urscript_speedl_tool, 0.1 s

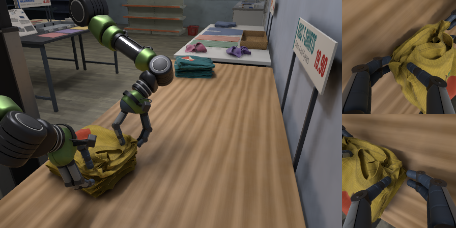R -209 422 505, 28 92 29, 6 28 -96, 32, tips 0 -25 145, 12 24 146, -12 24 146. L -120 420 652, -13 92 -37, -88 -28 -37, 32, tips 0 25 145, 12 -24 146, -12 -24 147. Base. Camera 504, 0 45 89, 100 0 0

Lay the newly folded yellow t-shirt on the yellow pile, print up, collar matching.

speedl(in_tool([-0.003, 0.034, -0.014, -0.10, -0.03, 0.06]), a=5) # right
rq_move(190) # right
set_thumb([0.000, 0.000, 0.000]) # right
set_index([0.000, 0.000, 0.000]) # right
set_middle([0.000, 0.000, 0.000]) # right
speedl(in_tool([0.000, -0.034, -0.013, 0.10, -0.06, -0.07]), a=5) # left
rq_move(189) # left
set_thumb([0.000, 0.000, 0.000]) # left
set_index([0.000, 0.000, 0.000]) # left
set_middle([0.000, 0.000, 0.000]) # left
set_base([0.000, 0.000, 0.00])
